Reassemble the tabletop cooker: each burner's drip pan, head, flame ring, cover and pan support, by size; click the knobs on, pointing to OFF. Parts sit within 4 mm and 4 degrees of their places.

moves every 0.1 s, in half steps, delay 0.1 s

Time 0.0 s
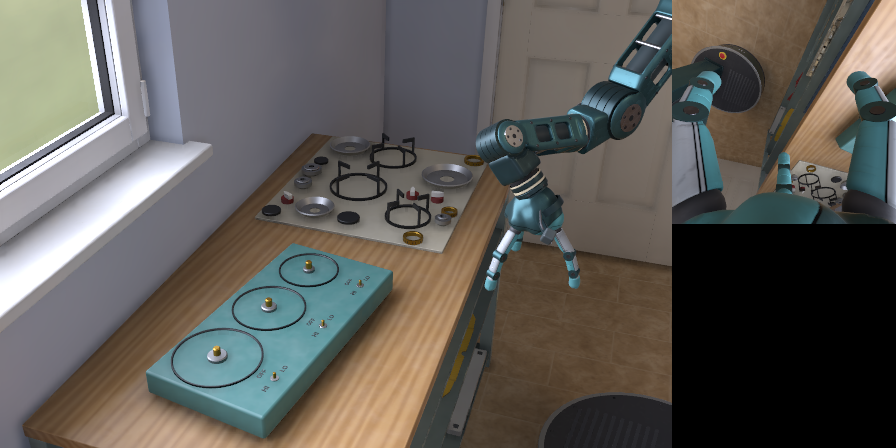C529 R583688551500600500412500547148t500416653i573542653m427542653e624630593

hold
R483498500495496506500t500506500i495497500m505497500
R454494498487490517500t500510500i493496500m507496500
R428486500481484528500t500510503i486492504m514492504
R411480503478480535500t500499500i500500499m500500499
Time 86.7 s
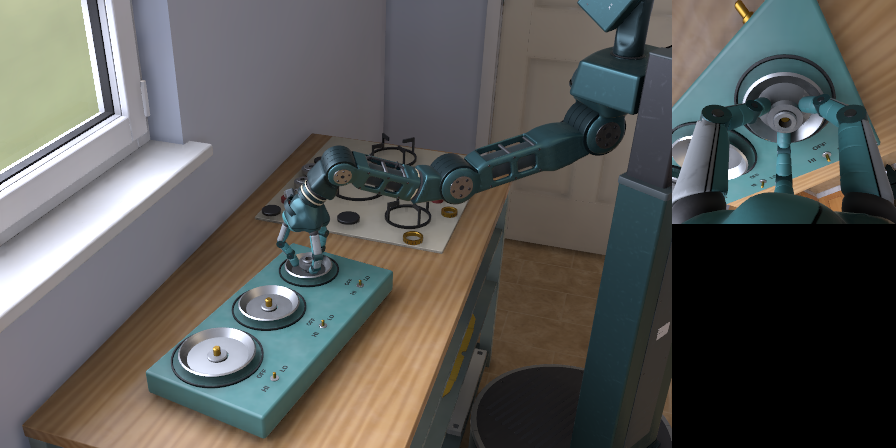C529 R482725618500600500599500489041t500473652i525515652m474515652e560684634

R495456538502506506500t500489500i508505500m492505500
R489468570501510509500i506504500m494503500
R482486592503514510500
R480496603503516515500
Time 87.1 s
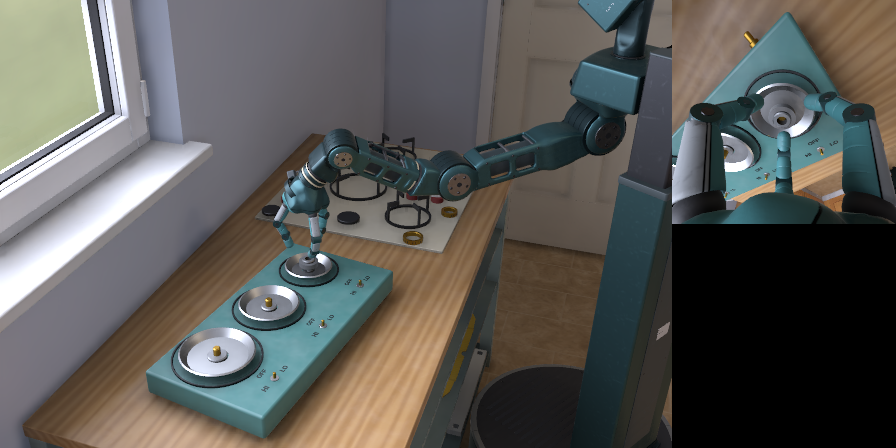C529 R480716628495600501598505483059t500463652i532519652m467519652e559686640

R481498607503516515500
R481496607505516514500
R480496606505518514500
R481498604504518516500
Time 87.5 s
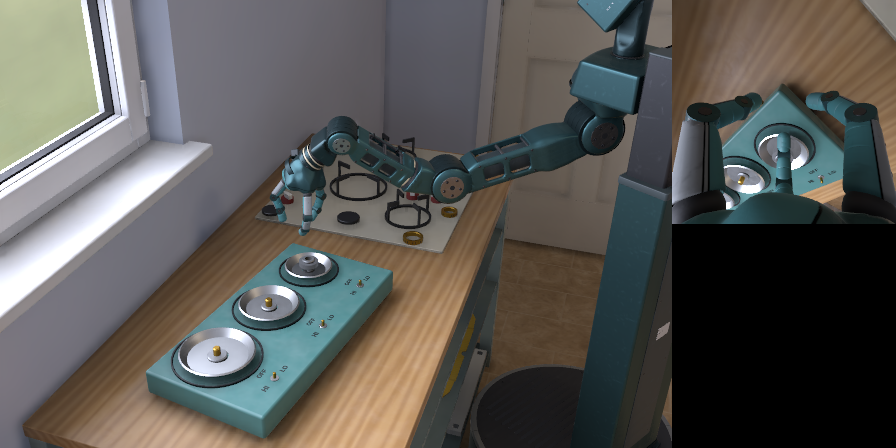C529 R476716652484599506594517471060t500462652i533519652m467519652e559693651

R485498607504516516500
R491498607505516514500
R495498607505516514500
R501498608508516514500
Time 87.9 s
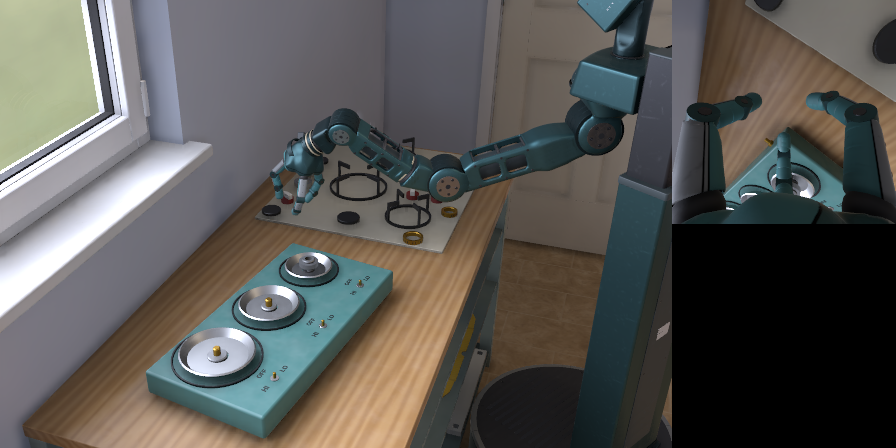C529 R473715676474596512587528460060t500462652i533519652m467519652e561698662

R508498607509516513500
R513498607509516513500
R516498604509516513500
R519498605509516513500
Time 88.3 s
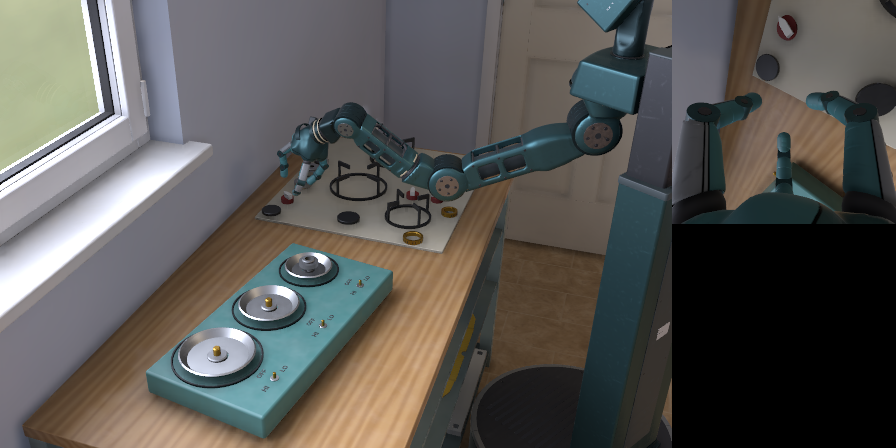C529 R474715700467592521579539452060t500462652i533519652m467519652e564703672

R520498606509516513500
R519498605508516511500
R518498603508516511500
R516498597508516511500
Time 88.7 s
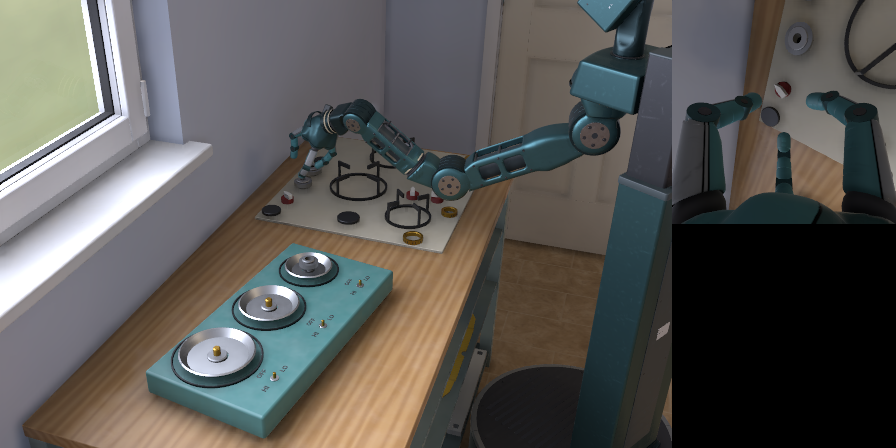C529 R479714723462587531568549446060t500462652i533519652m467519652e568706681

R513500577507512510500
R511500549505508506500
R505500524
hold
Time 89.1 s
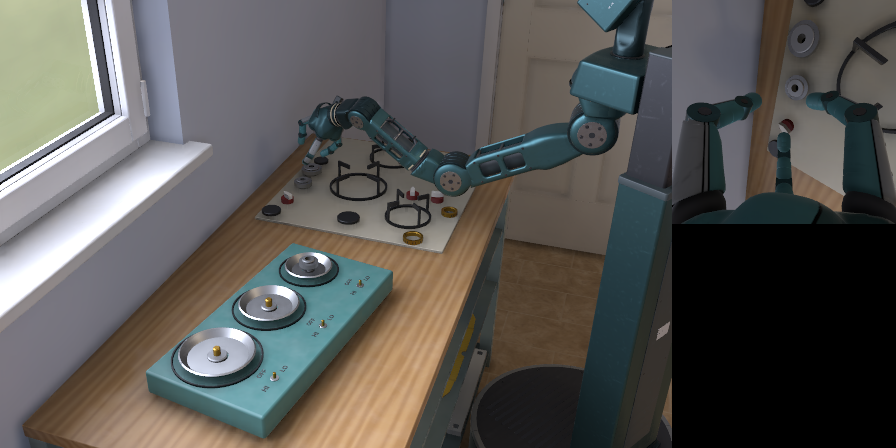C529 R481714738459583538561555443060t500462652i533519652m467519652e570707686

hold
R498502501t500499500i501501500
R489516508t500496500i504502500m497502500
R477534519
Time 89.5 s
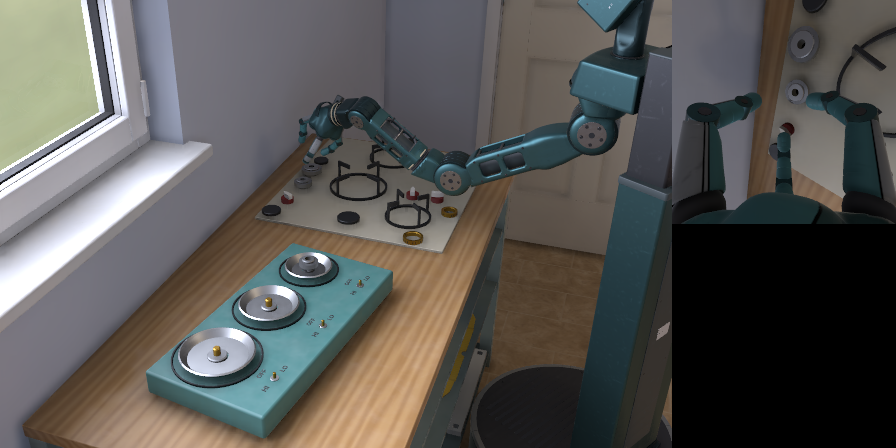C529 R481714739459583538561556443061t500461652i533519652m467519652e570706686

R465552533
R458560540501500502500
R468566531
R485568511
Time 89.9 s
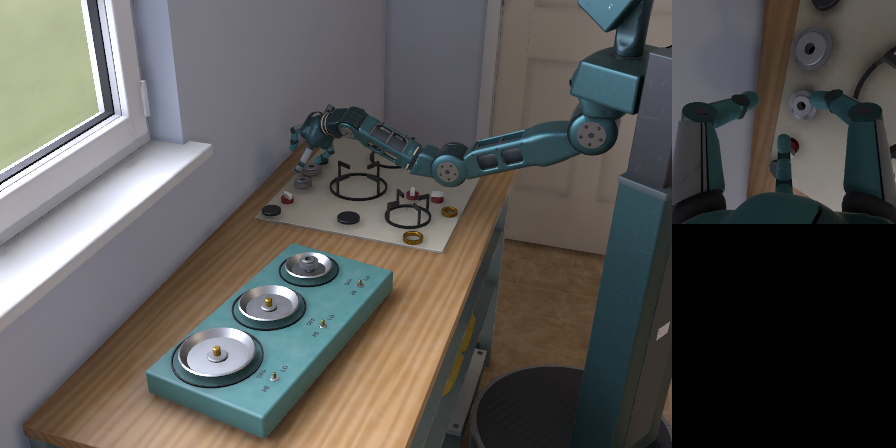C529 R473726746460583538561556443067t500458652i536521652m464521652e567699689

R497558500
R500542497
R500524500
hold
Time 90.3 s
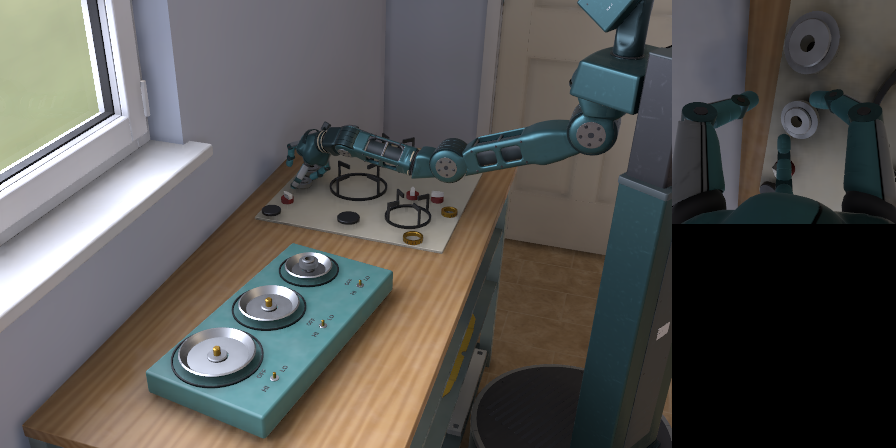C529 R472737746459583538560556443068t500458652i536521652m464521652e567700689

hold
Ri499499500m501499500
Ri495497501m505497501
hold
Ri495497501m505497501
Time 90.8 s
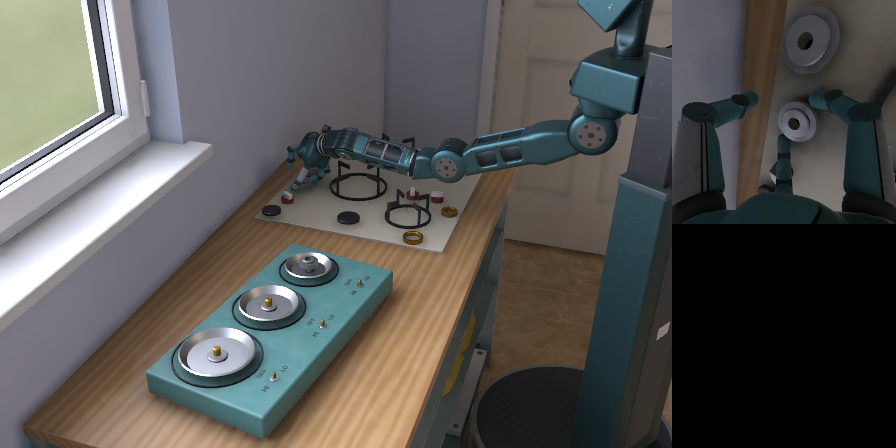C529 R472738747459583538560556443064t500458652i534520653m466520653e567700689

Ri494496500m506497500
Ri493496500m506496500
Ri493496499m507496499
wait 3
R500472500
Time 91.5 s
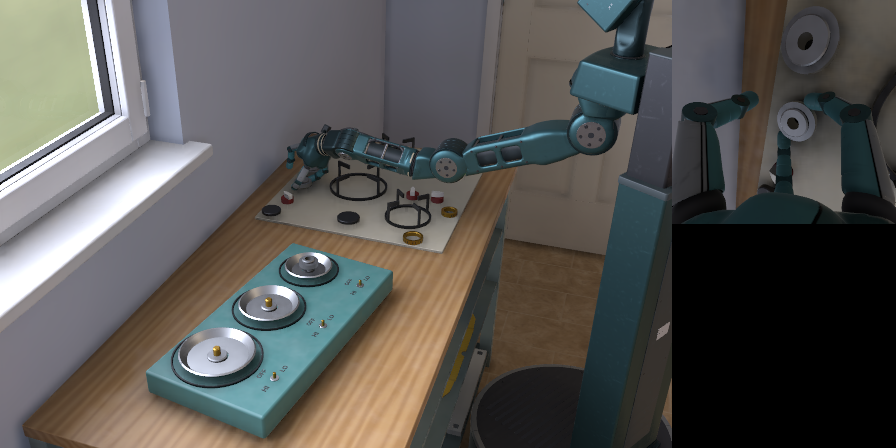C529 R472738747459583538560556443059t500458652i531518654m469518654e567700689

R498448494500498500500
R490448463500492500500
R481464430500486500500
R477470413500482500500
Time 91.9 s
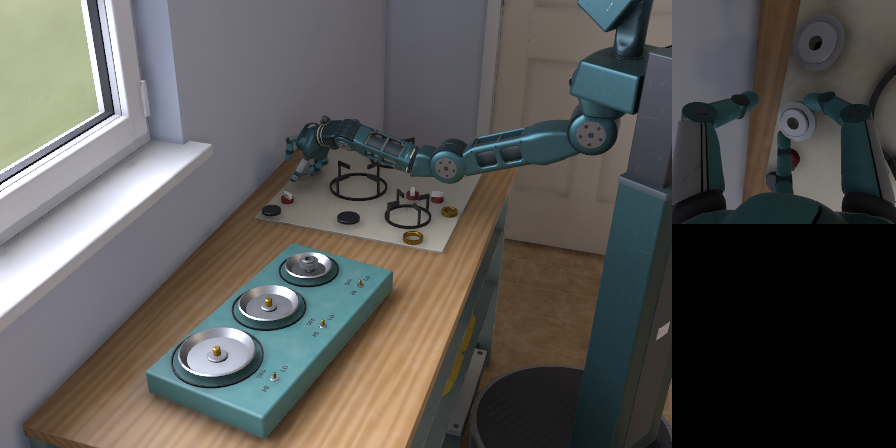C529 R471729741457583536563556446059t500458652i531518654m469518654e567701686

R475470407500480500500
R476470409500480500500
R476470411500480500500
R475470410500480500500
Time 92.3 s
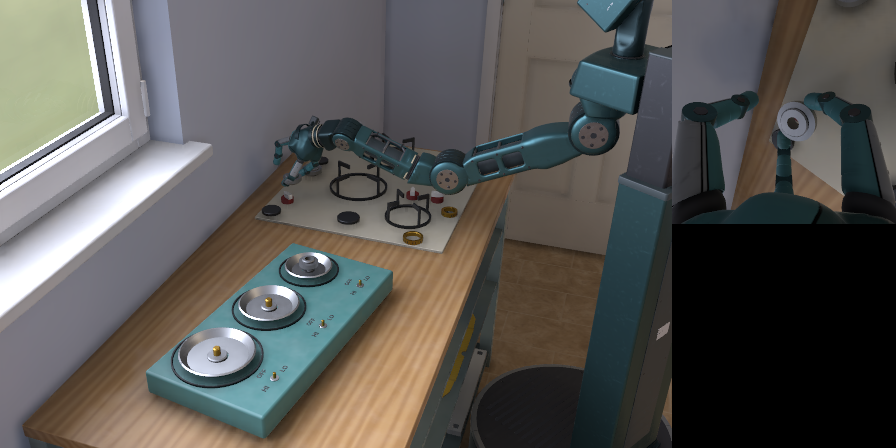C529 R465722721452583530570556456059t500458652i531518654m469518654e566703678

R475470410500482500500
R476472411500482500500
R478472418500482500500
R483478436499486498500
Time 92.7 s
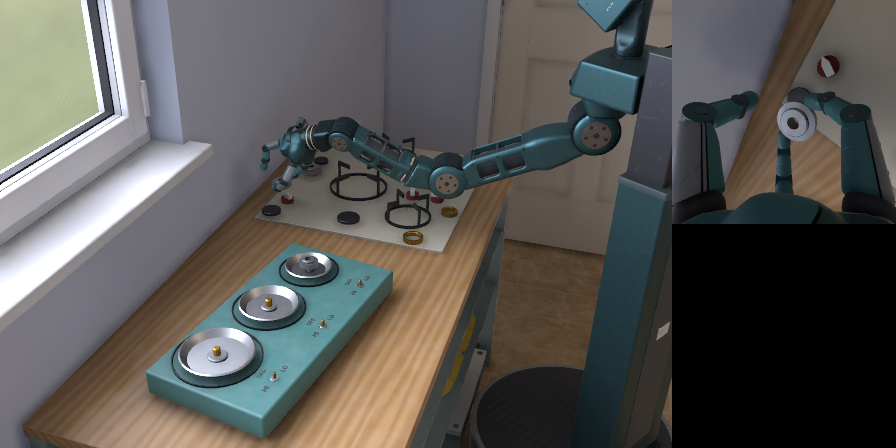C529 R459716701449583523575556467059t500458652i531518654m469518654e563701671

R490486458499490498500
R495492479
hold
hold
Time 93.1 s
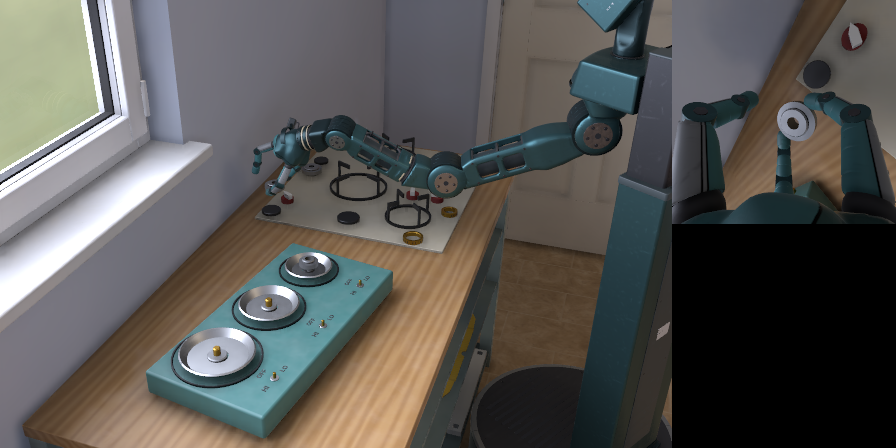C529 R457714693448583520578556471059t500458652i531518654m469518654e562699669

hold
B500500503
B498500514
B496500528
R499498496 B494500543
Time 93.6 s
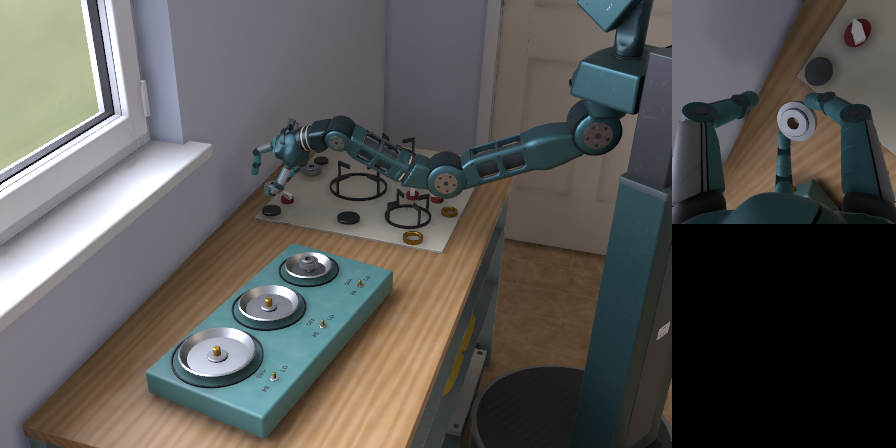C529 R456714688447583518579556473059t500458652i531518654m469518654e562699665

R500498493 B493500554
B491499564
B490499569
B490499572
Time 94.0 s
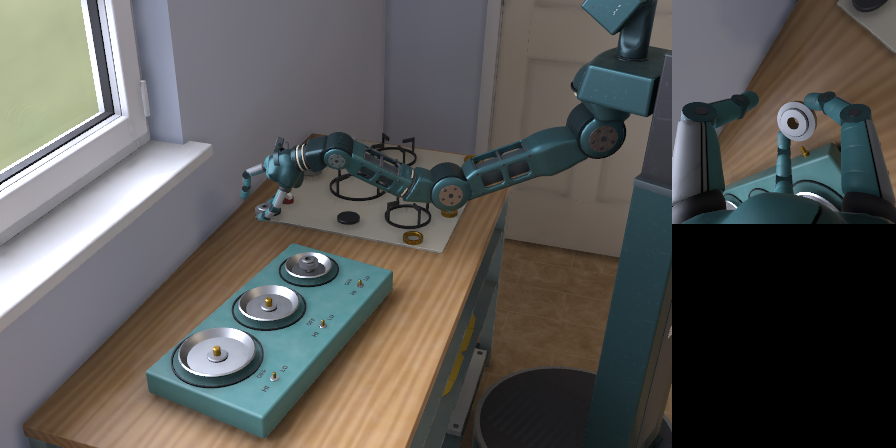C529 R454714649445583509582556487059t500458652i531518654m469518654e562699644

R502498499 B491499570
B491499566
B491499560
B493500551
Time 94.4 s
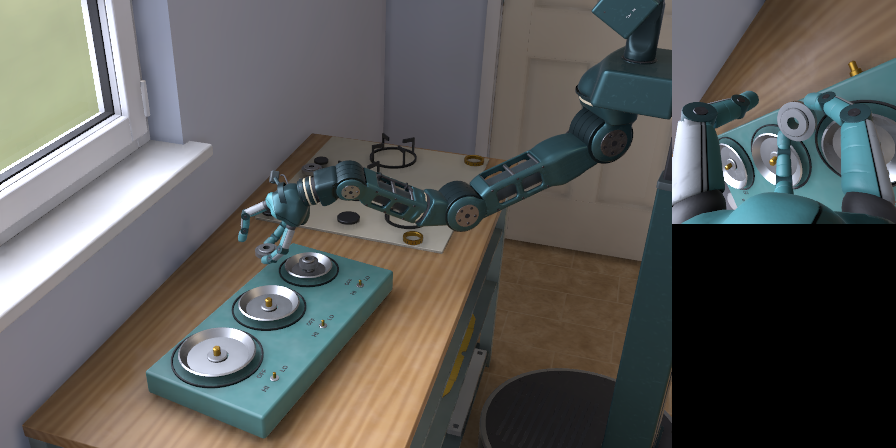C529 R460714604444583498583556505059t500458652i531518654m469518654e567699622

R501498502 B495500539
R498500504 B497500525
B498500510
R497500507498500501500
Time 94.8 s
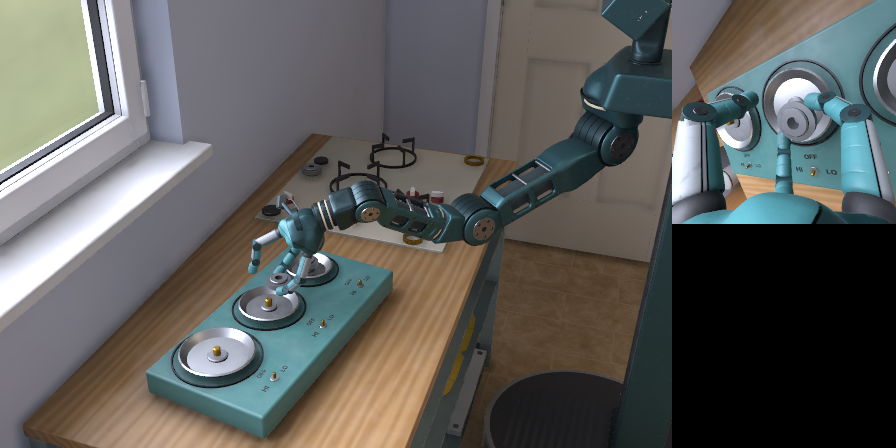C529 R467714583445583492582556513059t500458652i531518654m469518654e570699614

hold
hold
hold
hold
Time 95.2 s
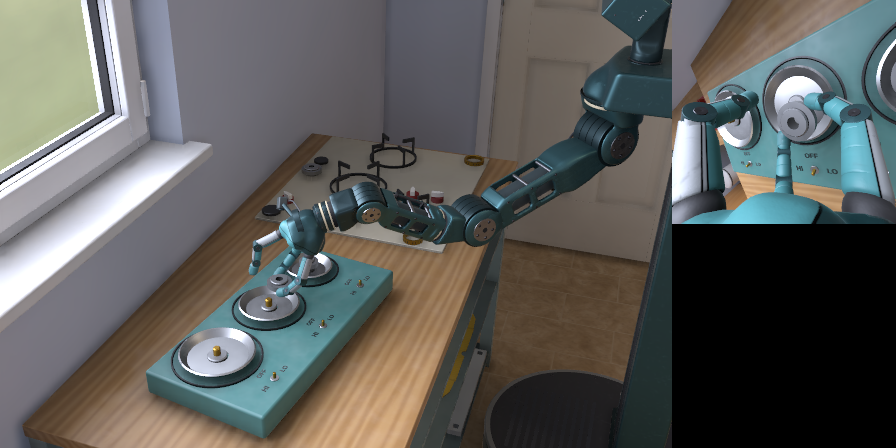C529 R466714584444583491582556513059t500458652i531518654m469518654e570699615

R492504499
R484510494
R474514491
R471516491
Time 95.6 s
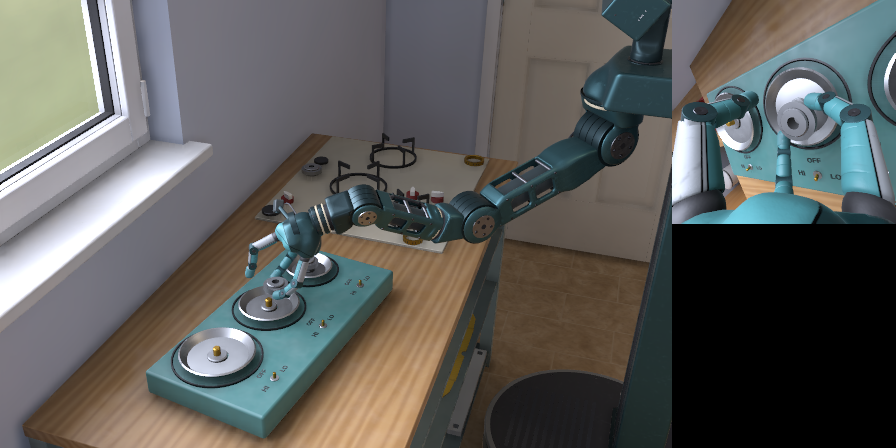C529 R463716583445583491582556513059t500458652i531518654m469518654e568695614

R483512493
R496508498
R500506500
R500508500
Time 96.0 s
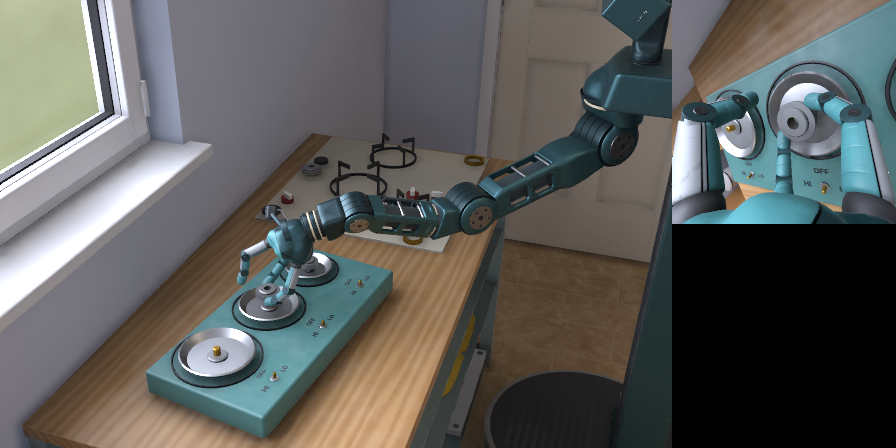C529 R461718582445583491582556513059t500458652i531518654m469518654e567692614

R500512500
R501520502
R501520502
R500516500
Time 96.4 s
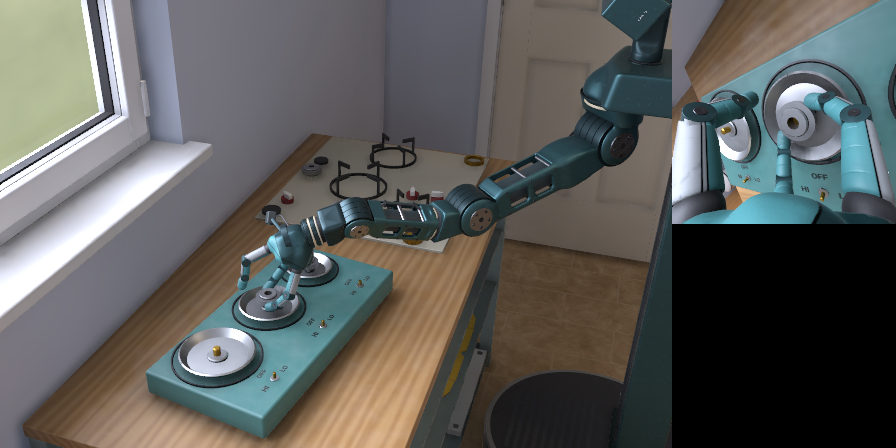C529 R461722582444583491582556513059t500458652i531518654m469518654e568693614

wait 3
Ri495497499m505497499
Ri498499500m502499500
R500500500i501500500m499500500
Rt500498500i501501500m499501500
R500498500t500497500i502501500m498501500
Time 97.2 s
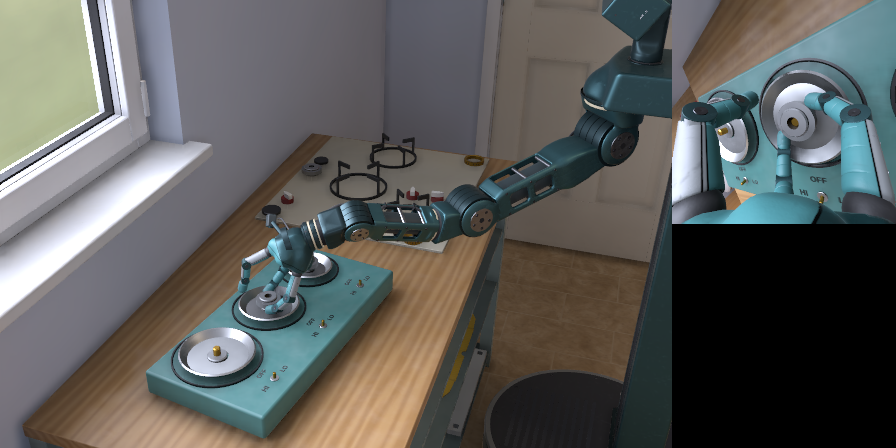C529 R461723582444583491582556513061t500458652i532519654m468518654e568693614

R500494500t500496500i502501500m498501500
R500476500t500494500i506503499m494503499
R500458507500502503500t500497500i507504499m493504499
R504466544499508506500t500500501i505503499m495503499
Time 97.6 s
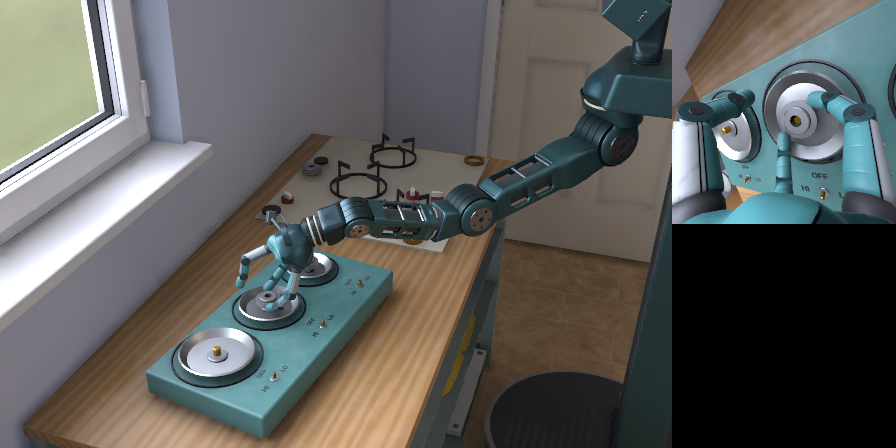C529 R461718582444582492581557512072t500452652i537521654m463521653e567693614

R509484585499514506500t500503500i502501499m498501499
R510492606500516507500t500503500i500500499
R509490609500518510500
R511490605500518510500
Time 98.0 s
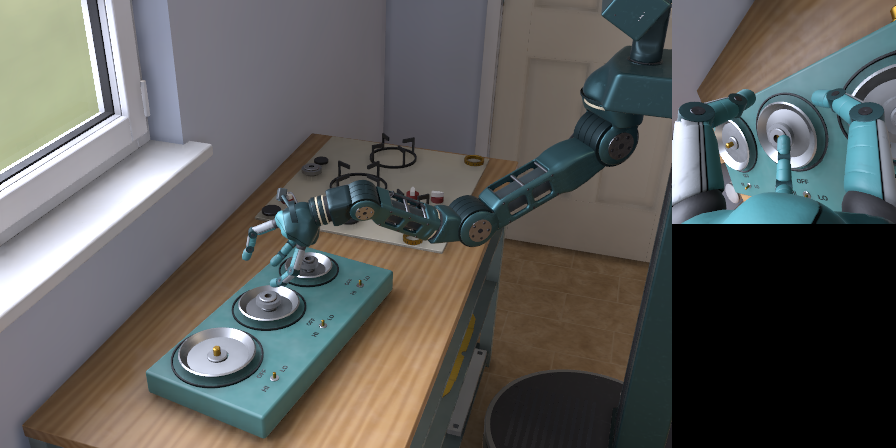C529 R463715604438578498578562502073t500455653i539522653m462522652e570706623

R511492598500516507500t500501500
R507494579501512504500
R503496552501508504500
R501498526500506503500
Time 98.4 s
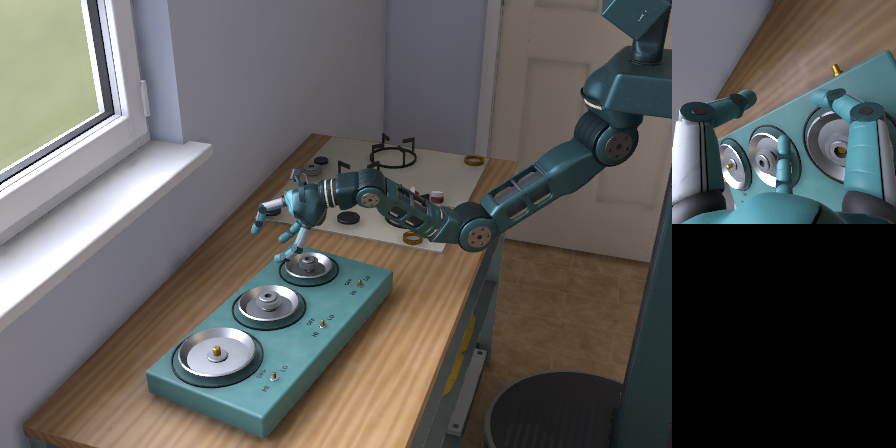C529 R464713621434575504575566495073t500456653i539522652m462522652e572713630

hold
hold
hold
B500500497
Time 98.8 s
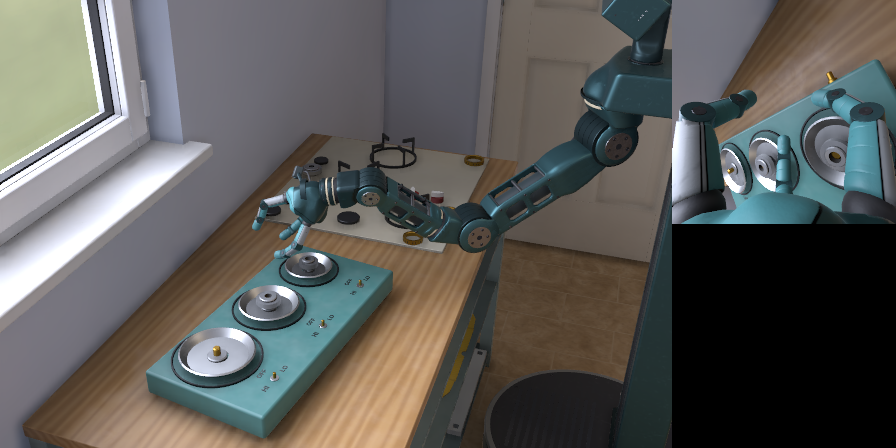C529 R464713622434575504575566494073t500456653i539522652m462522652e572713630

B502500489
B504500476
R500500503 B505500463
R499502506 B507500452
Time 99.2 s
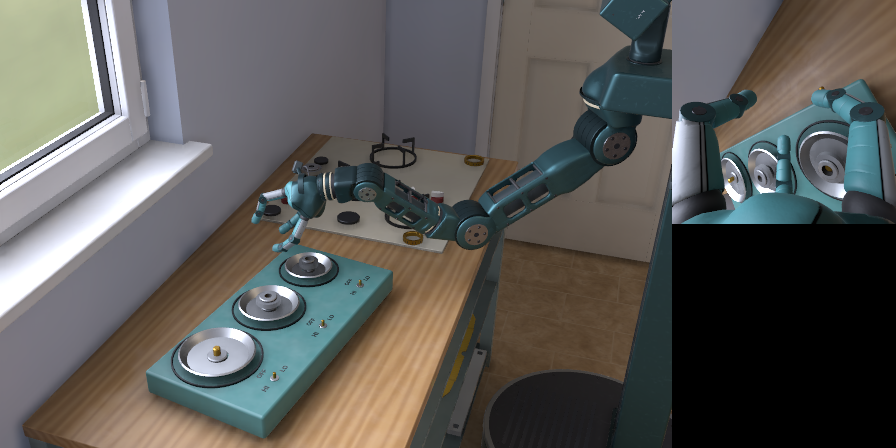C529 R463713635435575509574566489073t500456653i539522652m462522652e571713637

B509500444
R500500503 B510499436
R500500503 B510499429
B511499426
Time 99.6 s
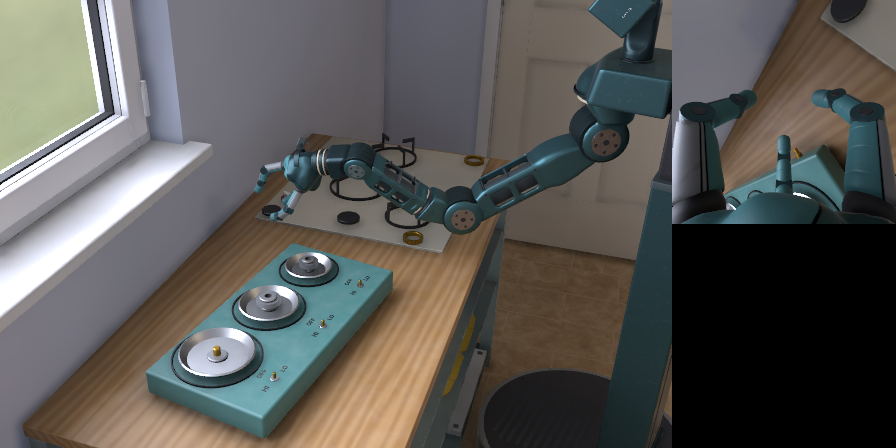C529 R462713676438575521571566475073t500456653i539522652m462522652e569713656

B511499425
B511499425
B511499428
B511499433
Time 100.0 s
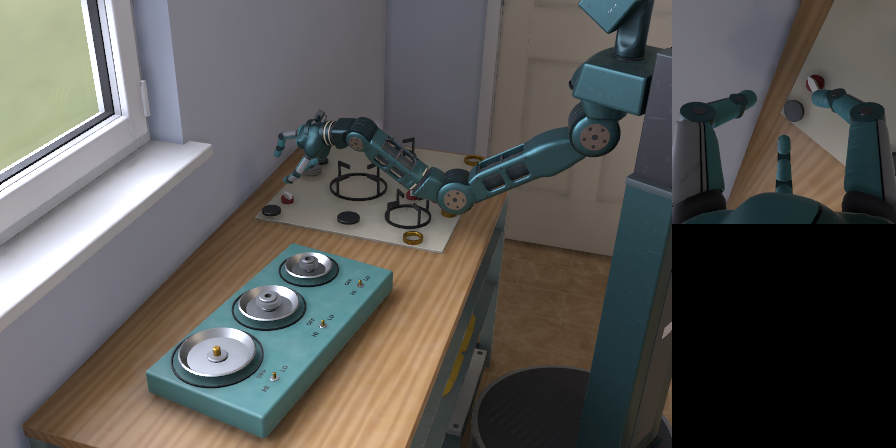C529 R472713723444575535564566460073t500456653i539522652m462522652e571713679

B509499439
B508500448
B506500458
B505500469
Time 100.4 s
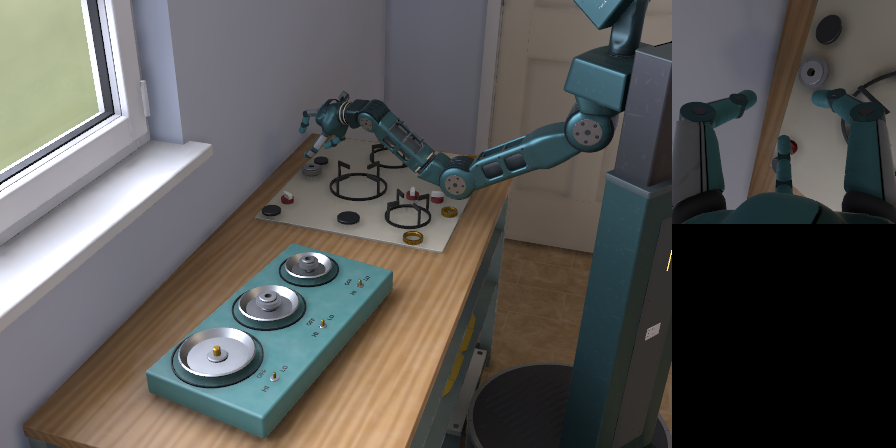C529 R485713754450575543556566450073t500456653i539522652m462522652e575713695

R499500496 B503500481
hold
R498500497
hold
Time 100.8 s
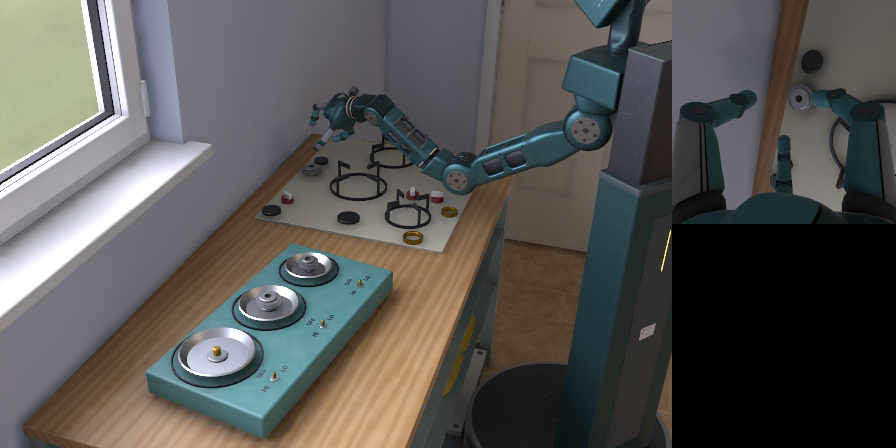C529 R488713760452575545554566448073t500456653i539522652m462522652e577713698

hold
hold
R498502501t500499500
R487516509t500497500i502501500m498501500
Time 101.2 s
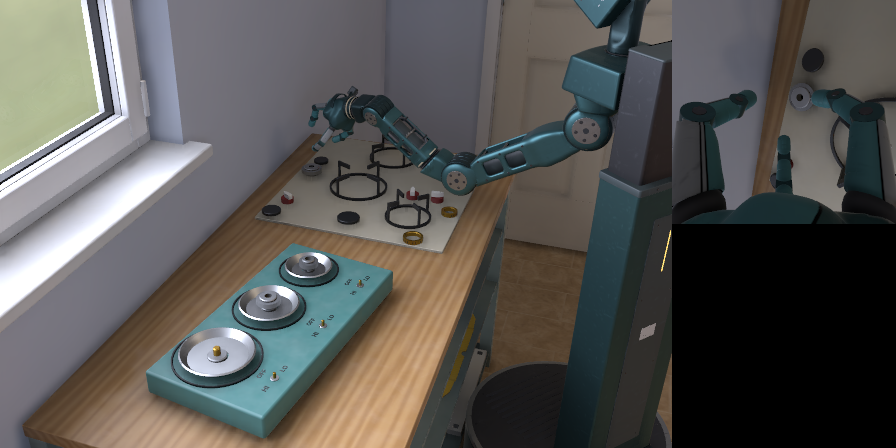C529 R488713760452575545554566448073t500456653i539522652m462522652e577713698

R472534520
R462552532
R454562538
R464566528500500500500
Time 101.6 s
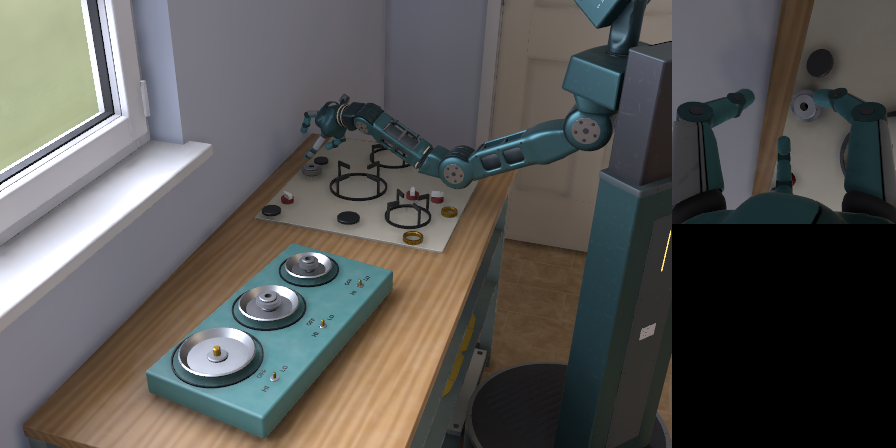C529 R479724766452576545555566448077t500453653i540523652m460523652e573706700

R485566511
R497558500
R502542499
R502524499
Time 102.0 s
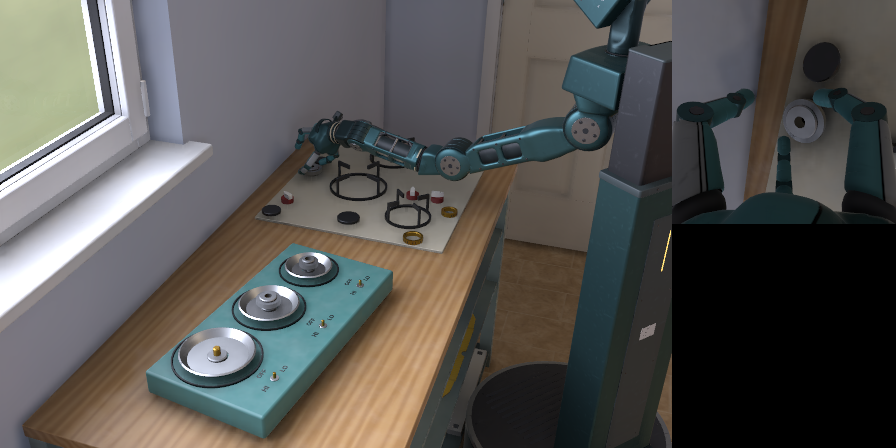C529 R478736767452576545555566448077t500453653i540523652m460523652e573705701

R500510500
hold
hold
Ri502501500m507496500
Ri494496501m506496501
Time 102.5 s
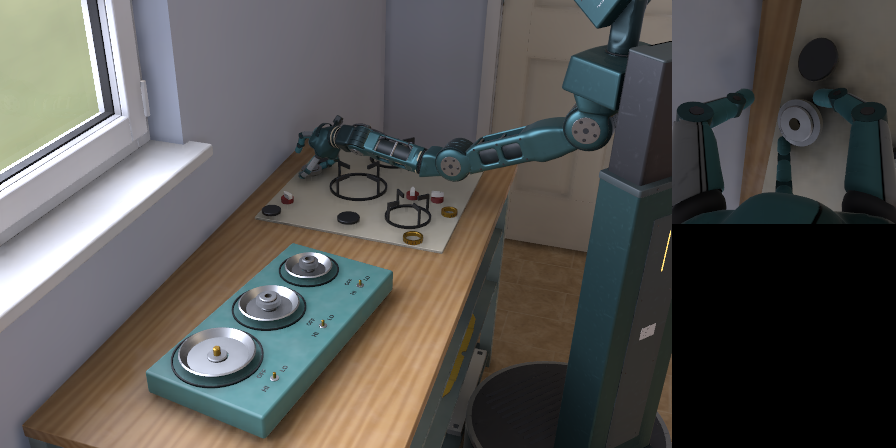C529 R478737767452575545555566448077t500453653i540523652m460523652e573705701

Rm506496501
Rm506496500
Rm508496499
hold
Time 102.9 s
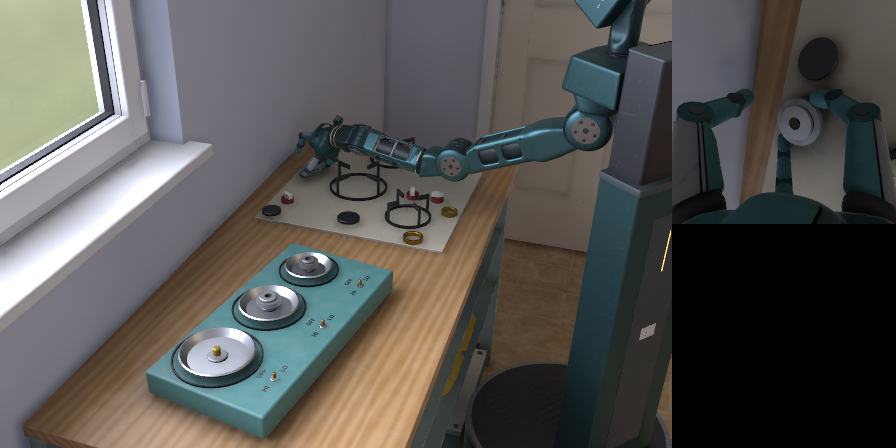C529 R478737767452576545555566448070t500453653i537521653m465520653e573705701

hold
Ri496498499
hold
Rm505497499
hold
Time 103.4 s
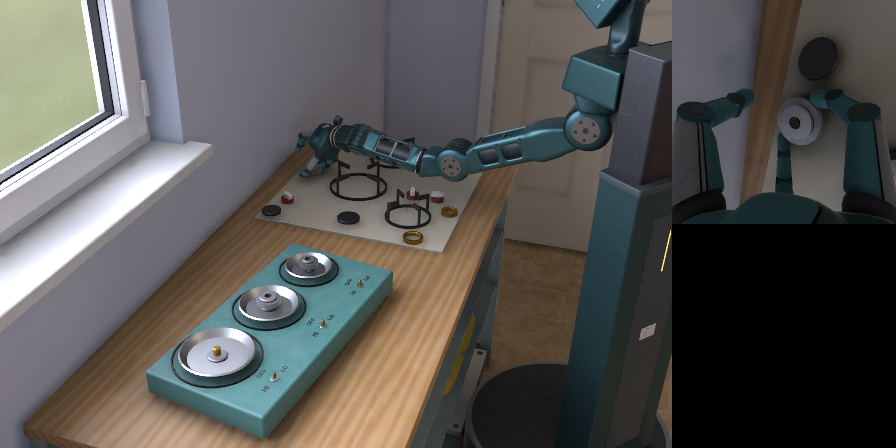C529 R477737767452575545555566448070t500453653i537522653m466519653e573705701

hold
hold
hold
R501500502
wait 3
R500472500
R498448494500498500500
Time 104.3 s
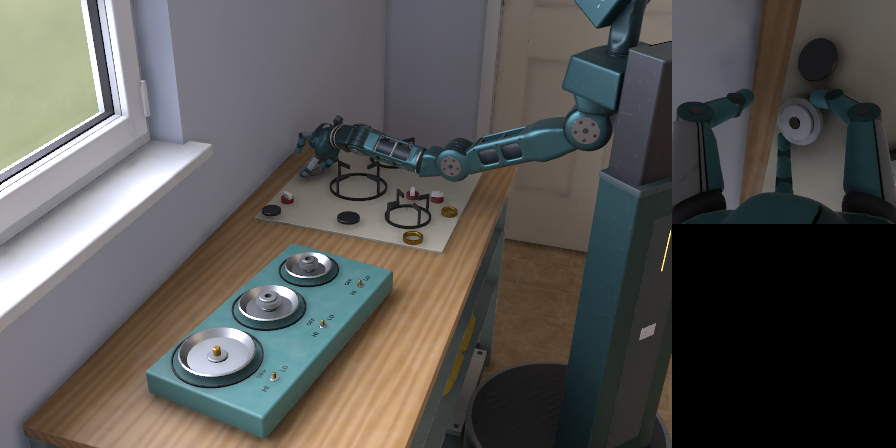C529 R478735768453576545555565448070t500453653i538522653m466519653e573705701

R488452459500492500500
R479474419500488500500
R473484401500484500500
R471486398500484500500
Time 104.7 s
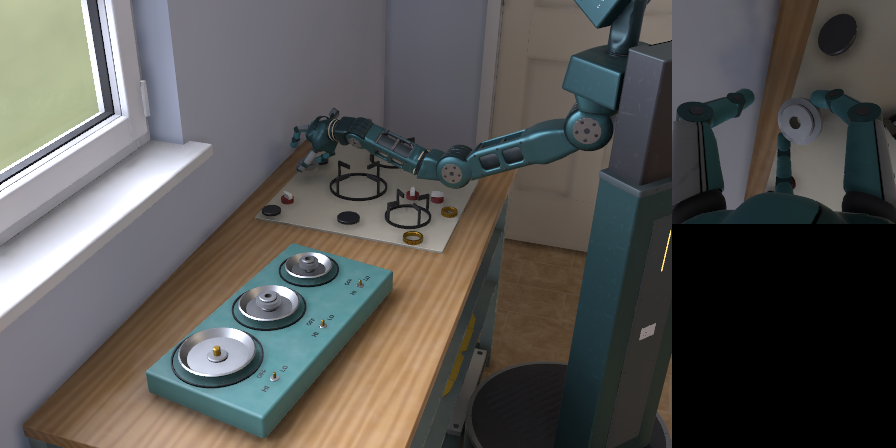C529 R473728753449575541559566453070t500453653i538522653m467519653e573709695

R472486399500484500500
R472486399500482500500
R472486399500482500500
R472486399500484500500
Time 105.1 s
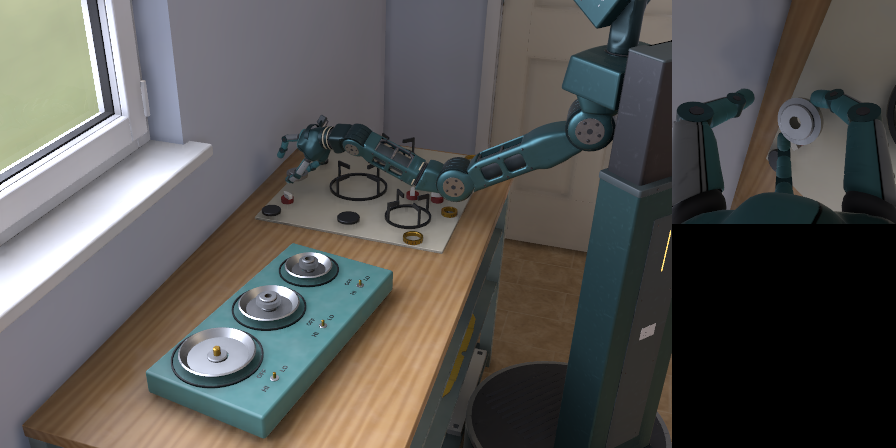C529 R467725730444575534564566461070t500453653i538522653m467519653e571712685

R474486398500484500500
R476486399500482500500
R481484398498482501500
R485484397498482501500
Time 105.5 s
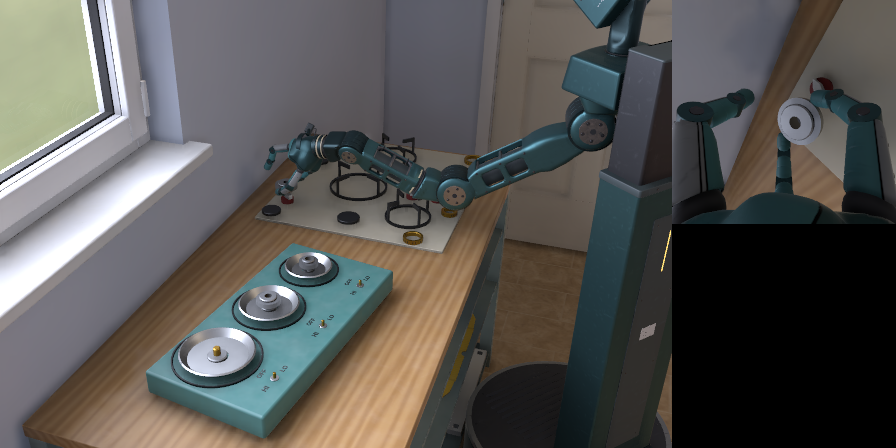C529 R461722708440575527569566470070t500453653i538522653m467519653e570713677

R491486395499482498500
R499486395499482498500
R504486396500482500500
R509486395500482500500
